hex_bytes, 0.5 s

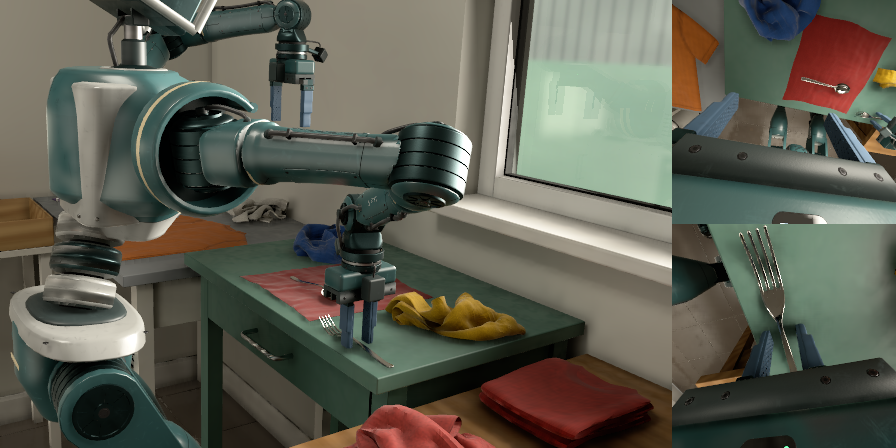R 54 455 1082, 0 100 0, 83 0 56, 30. L -90 144 1500, 0 100 0, 56 0 -83, 110. Base. Camera 1291, 1 24 97, 100 -4 0

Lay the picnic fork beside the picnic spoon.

8018018048047E27FAD51800800800800800800000800800800
